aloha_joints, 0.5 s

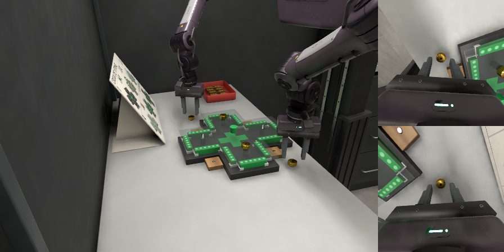R joints 67 65 -111 100 -50 -17 -107, 359 -330 41, -1 0 -100, 75 -66 0, 44. L joints 68 30 -128 118 -52 -39 45, 211 116 41, 0 0 -100, 80 -60 0, 44. Torso joints 910. Base. Camera 747 624 511, -32 -82 -46, -92 39 -6
[1.183, 0.522, -2.229, 2.059, -0.911, -0.674, 0.780, 0.40, 1.164, 1.130, -1.939, 1.750, -0.866, -0.289, -1.869, 0.40, 0.910, 0.000, 0.000, 0.000]

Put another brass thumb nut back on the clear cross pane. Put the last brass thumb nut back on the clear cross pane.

[1.096, 0.540, -2.199, 1.982, -0.864, -0.698, 0.676, 0.40, 1.117, 1.080, -1.953, 1.683, -0.806, -0.286, -1.886, 0.40, 0.909, 0.000, 0.000, 0.000]
